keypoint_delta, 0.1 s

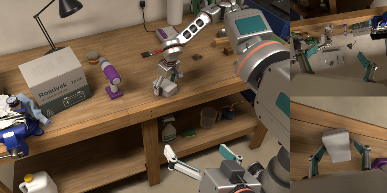R 45 860 934, -13 98 14, -71 0 -70, 112. L 90 533 341, -29 37 88, -93 -31 -18, 144. Camera 886, -5 70 71, 100 7 0

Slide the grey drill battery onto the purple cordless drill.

R500500500472500472529499528 L500500500
